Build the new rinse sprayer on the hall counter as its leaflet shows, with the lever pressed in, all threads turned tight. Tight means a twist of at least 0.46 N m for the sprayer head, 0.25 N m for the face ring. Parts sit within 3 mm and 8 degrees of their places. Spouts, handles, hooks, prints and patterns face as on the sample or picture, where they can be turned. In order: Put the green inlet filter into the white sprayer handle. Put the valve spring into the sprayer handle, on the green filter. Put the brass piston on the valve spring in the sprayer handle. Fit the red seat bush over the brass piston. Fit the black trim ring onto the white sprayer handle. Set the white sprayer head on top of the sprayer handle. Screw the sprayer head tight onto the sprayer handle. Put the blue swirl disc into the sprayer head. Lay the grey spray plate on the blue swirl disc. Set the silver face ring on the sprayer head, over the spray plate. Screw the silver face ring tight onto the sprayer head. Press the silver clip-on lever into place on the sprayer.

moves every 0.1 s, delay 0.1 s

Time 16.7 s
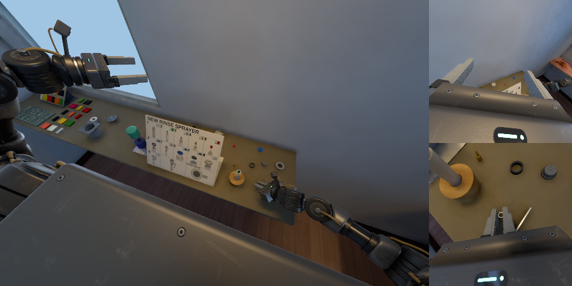C554 R552689315465576555584500554011e622622233 L440560359580525554556502417110e356590293

R500501500500500500500
hold
hold
R501489498
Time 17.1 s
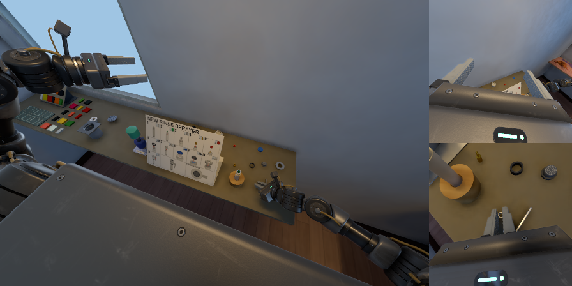C554 R552689315465576555584500554010e622622233 L440560359580525554556502417110e356590293

R501476496
R496464496500501500500
R488460495500503500500
R473456496500504500500
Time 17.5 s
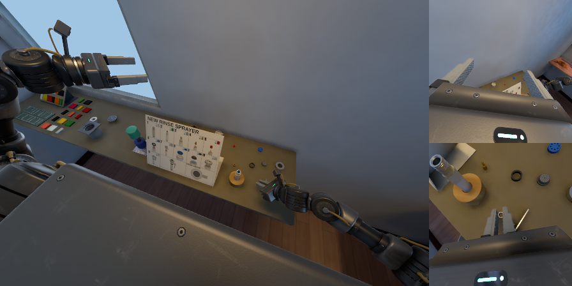C554 R551678314466576556585500553010e625619233 L440560359580525554556502417110e356590293

R461456497500505500500
R454460500500506500500
R455467503500506500500
R465478508500504500500
